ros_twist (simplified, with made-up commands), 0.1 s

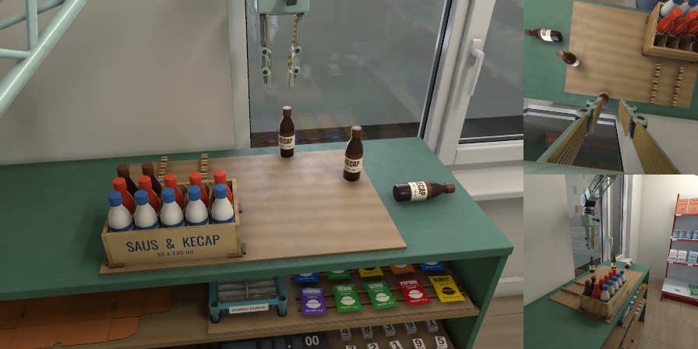R 967 -401 248, -2 2 -100, 0 100 2, 42. Base. Camera -77 -256 647, 83 -7 -55, -10 -99 -2

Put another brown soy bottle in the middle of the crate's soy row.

twist: {linear: {x: 0.040, y: -0.060, z: -0.127}, angular: {x: 0.00, y: 0.00, z: 0.00}}
gripper: {position: 0.042}
cmd_vel: {linear: {x: 0.000, y: 0.000}, angular: {z: 0.00}}
